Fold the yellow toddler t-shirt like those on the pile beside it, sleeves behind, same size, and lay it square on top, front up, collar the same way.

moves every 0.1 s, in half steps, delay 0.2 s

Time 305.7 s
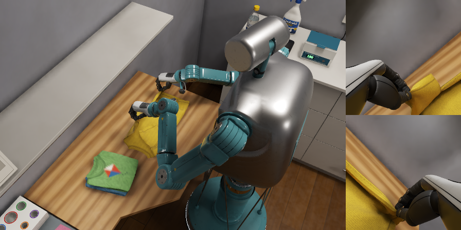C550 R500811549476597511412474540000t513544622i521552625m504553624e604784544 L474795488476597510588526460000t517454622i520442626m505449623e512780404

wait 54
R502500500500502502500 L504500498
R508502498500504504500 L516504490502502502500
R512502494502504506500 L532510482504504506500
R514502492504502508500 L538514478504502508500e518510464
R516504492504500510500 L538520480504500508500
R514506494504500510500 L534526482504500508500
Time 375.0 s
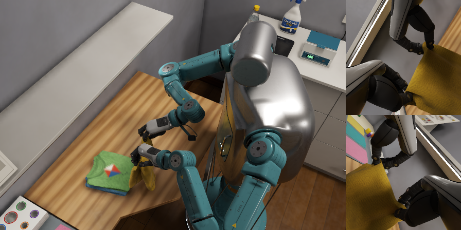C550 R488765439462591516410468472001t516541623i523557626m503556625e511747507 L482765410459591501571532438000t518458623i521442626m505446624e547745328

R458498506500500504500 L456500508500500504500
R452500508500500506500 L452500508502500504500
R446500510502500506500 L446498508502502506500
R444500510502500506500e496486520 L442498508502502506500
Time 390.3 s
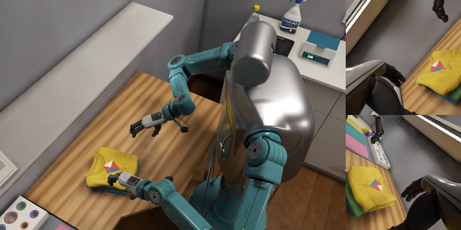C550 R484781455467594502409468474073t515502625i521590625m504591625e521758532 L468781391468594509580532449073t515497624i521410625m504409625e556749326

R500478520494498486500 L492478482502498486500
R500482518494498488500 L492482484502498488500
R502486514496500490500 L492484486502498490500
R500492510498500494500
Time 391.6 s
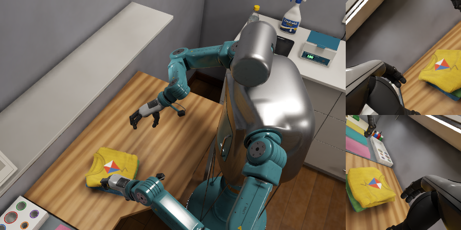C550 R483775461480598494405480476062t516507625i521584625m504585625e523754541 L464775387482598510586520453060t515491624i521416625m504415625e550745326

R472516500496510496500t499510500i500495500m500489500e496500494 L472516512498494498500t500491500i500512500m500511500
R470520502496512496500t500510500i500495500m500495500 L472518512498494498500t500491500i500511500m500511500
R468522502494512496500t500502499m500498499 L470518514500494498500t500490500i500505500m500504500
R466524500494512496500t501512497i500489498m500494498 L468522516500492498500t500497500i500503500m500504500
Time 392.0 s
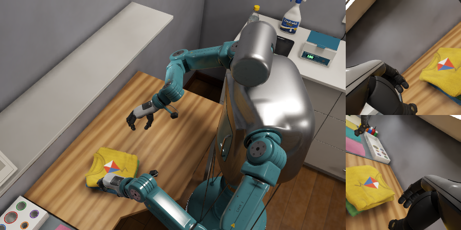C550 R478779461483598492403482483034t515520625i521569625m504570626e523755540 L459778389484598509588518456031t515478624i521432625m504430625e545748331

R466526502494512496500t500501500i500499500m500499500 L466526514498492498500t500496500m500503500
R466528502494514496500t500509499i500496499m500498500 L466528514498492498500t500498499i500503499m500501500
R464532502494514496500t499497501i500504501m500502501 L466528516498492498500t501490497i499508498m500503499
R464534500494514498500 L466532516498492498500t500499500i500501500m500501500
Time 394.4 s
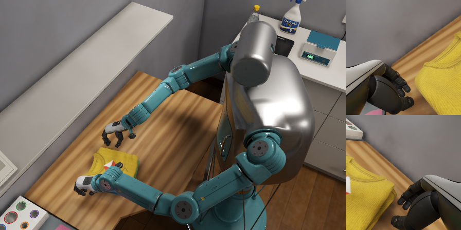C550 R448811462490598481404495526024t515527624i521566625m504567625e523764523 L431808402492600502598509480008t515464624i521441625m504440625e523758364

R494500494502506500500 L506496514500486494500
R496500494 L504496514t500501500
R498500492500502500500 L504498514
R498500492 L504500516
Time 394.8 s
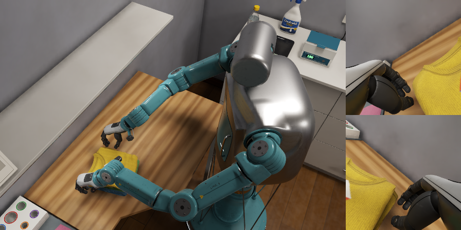C550 R447811461489598482405495530024t515527624i521566625m504567625e522764520 L432807405495600501599505489009t515465624i521441625m504441625e523758367

R498500492 L504500516
R498500492 L504500516
R498500492 L504500514
R498500494 L504500512
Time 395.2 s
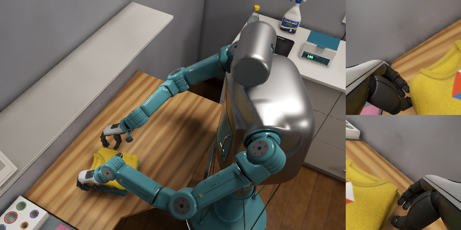C550 R446811459489598482405495531024t515527624i521566625m504567625e522764518 L433807408495600500599505490010t515466624i521441625m504441625e522758368

R498500494 L504502510
L502502510
R498498496 L502500508
hold
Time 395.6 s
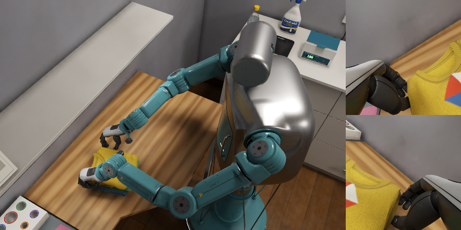C550 R446811458489598482405495530024t515527624i521566625m504567625e521764516 L433807410495600501599505490010t515466624i521441625m504441625e522759369

R500500498
hold
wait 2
R502500508500498500500 L498500492
R504498514 L496498484e500492488
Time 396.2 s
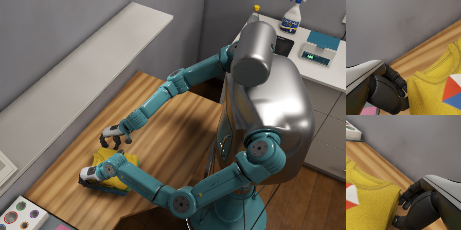C550 R446811457489598482405495530024t515527624i521566625m504567625e521764516 L434807411495600501599505490010t515466624i521441625m504441625e522759370

R506496518502496502500 L496496480500502502500
R506496518504494502500t500497500i500503500m500503500 L496494478500504502500t500503500i500497500m500497500
R508494518504492502500t500496500i500504500m500504500 L498494478500506502500t500504500i500496500m500496500
R508490518504492502500t500498500i500503500m500502500e500492528 L498490478502508504500t500503500i500497500m500497500
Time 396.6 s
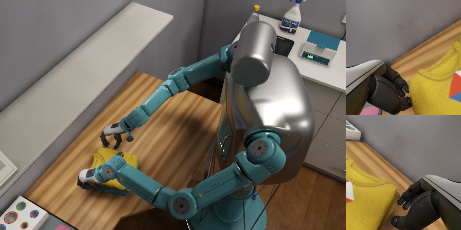C550 R447810460488598482404494528025t515527624i521566625m504567625e522764519 L433807408494600501599506489010t515466624i521441625m504441625e522758368

R510486516504490502500t500494500i500506500m500506500 L500488480502510504500t500506500i500494500m500494500
R510484516504490504500t500497500i500503500m500503500 L502484480502510504500t500503500i500497500m500497500
R512480516506488504500t500493500i500507500m500507500 L504482478500510504500t500507500i500493500m500493500
R516478512506488504500t501498500i500502500m500502500 L508478480502512504500t500502500i500498500m500498500
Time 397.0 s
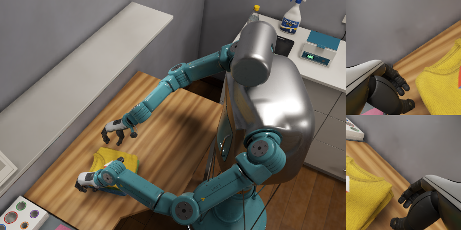C550 R448808464488598485403491522036t515522624i521572625m504572625e522763524 L433804404492600502598508483021t515471624i521435625m504435625e524757363

R518472510506486504500t501493500i500506500m500506500 L512474480502512504500t500507500i500493500m500493500
R522470508508486504500t500498500i500502500m500502500 L516472480502512504500t500502500i500498500m500498500
R526468506508486504500t500493500i500507500m500507500 L520470480502512504500t500507500i500493500m500493500
R530466504506486502500t500498500i500502500m500502500 L524468480502514504500t500502500i500498500m500498500
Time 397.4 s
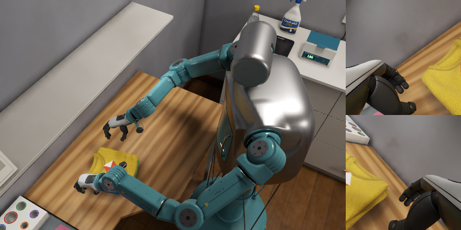C550 R452803466486598488402487512047t515516624i521578625m504578625e523762531 L434799399489599503596512475033t515477624i521429625m504429625e526756357

R534462502506486502500t500493500i500506500m500506500 L528466482502514504500t501507500i500493500m500493500
R538460500506486504500t500498500i500501500m500502500 L532464482502512504500t501502500i500498500m500498500
R542460498506486504500t500493500i500506500m500506500e500484524 L538464480502512504500t500507500i500494500m500494500
R546460498508486504500t500498500i500502500m500502500e498482522 L542464480500512504500t500502500i500498500m500499500
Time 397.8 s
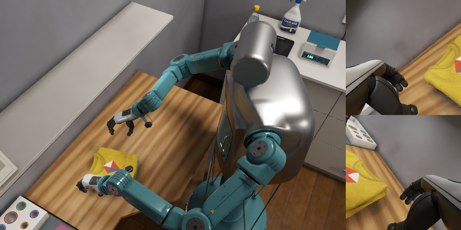C550 R458795467484598491401484501057t515511624i521583626m504583625e524759536 L440792395486599506593515466044t515482624i521423625m504423625e530755349

R550458496506488504500t500493500i500507500m500506500 L548464480500512502500t500507500i500493500m500494500
R554458494506490502500t500498500i500502500m500502500 L552464480502510502500t500502500i500498500m500498500
R556458492506490502500t500493500i500507500m500507500 L552464480502510502500t500507500i500494500m500493500
R558460492504490502500t500498500i500502500m500503500 L554466480502508502500t500502500i500499500m500498500
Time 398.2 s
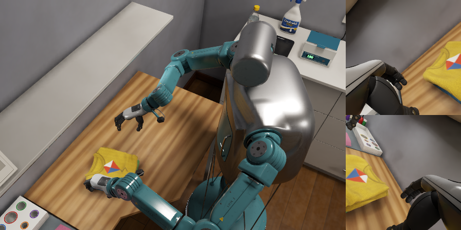C550 R468787467481598494402481491068t515505624i521589626m504588625e524757541 L449785391484598507589518458054t515488624i521418625m504418625e537752339

R560464492504492502500t500493500i500507500m500507500 L556468480502506502500t500507500i500494500m500494500
R558464492504494500500t500497500i500503500m500503500e492490496 L556468480502506502500t500502500i500498500m500498500e544466456
R556466492502496500500t500492500i500507500m500507500e490490492 L554472482t500507500i500493500m500494500
R552472492502498500500t500489499i500509499m500511500 L548476484500502500500t500511500i500489500m500490500
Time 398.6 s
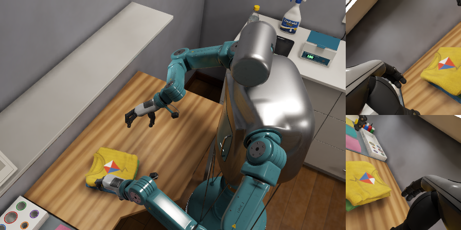C550 R481778465480598496404479484080t515499624i521595626m504594626e524755542 L461777387482598510586521454065t515493624i521413625m504413625e546748330

R532484496i500509499 L530486490t500514500i500486500m500486500
R512494498 L512496496
hold
R498500500
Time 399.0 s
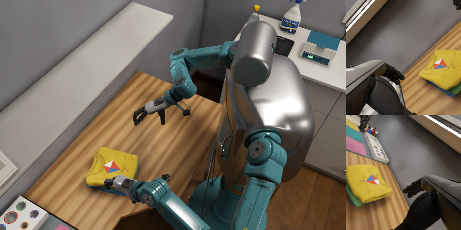C550 R490773464479598496404479482096t515489623i521605625m504605626e523754540 L469773384481598510585521452092t515506625i521399626m504401626e554742323

hold
hold
hold
hold
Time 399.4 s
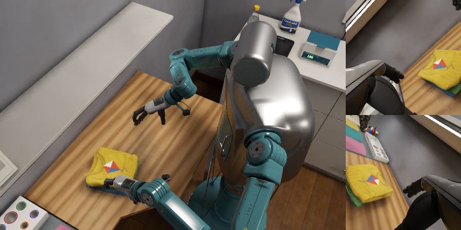C550 R489773464480598496404479483096t515488623i521604625m504606626e523754540 L469773384482598510585521452096t515508624i521398625m504398625e554742323

hold
hold
hold
hold
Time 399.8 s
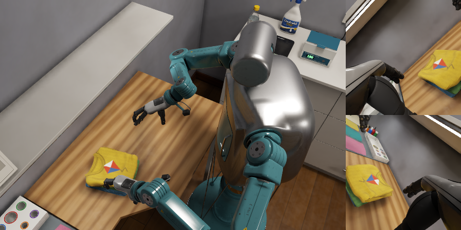C550 R489773464480598496404479483096t515488623i521604625m504606626e523754540 L469773384482598510585521452096t515508624i521398625m504398625e554742323

hold
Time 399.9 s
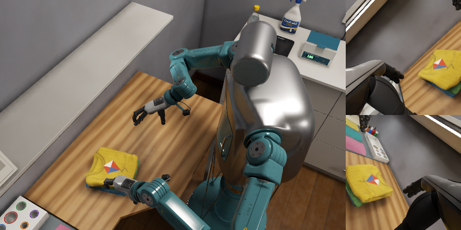C550 R489773464480598496404479483096t515488623i521604625m504606626e523754540 L469773384482598510585521452096t515508624i521398625m504398625e554742323

hold
hold
hold
hold
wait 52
done
